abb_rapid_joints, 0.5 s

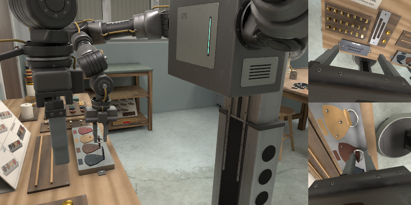R joints 84 31 -115 126 -70 -24 95, 387 -214 46, 7 0 -100, -100 4 -7, 25. L joints 116 31 -115 101 -75 20 158, 535 249 273, 0 0 -100, 0 -100 0, 110. Torso joints 734. Base. Camera 539 655 450, -38 -88 -29, -92 39 1
T_ROB_R: MoveAbsJ [84.2,30.9,-115.1,125.9,-69.6,-24.5,94.7], vmax, fine, tool0;
T_ROB_R: g_MoveTo 24.9;
T_ROB_L: MoveAbsJ [116.4,30.5,-115.4,101.0,-74.6,20.0,158.1], vmax, fine, tool0;
T_ROB_L: g_MoveTo 110.0;
Set_torso [734.3];
Set_base [0.0,0.0,0.0];

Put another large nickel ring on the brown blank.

T_ROB_R: MoveAbsJ [81.3,30.8,-115.6,123.8,-68.3,-27.0,92.6], vmax, fine, tool0;
T_ROB_R: g_MoveTo 13.9;
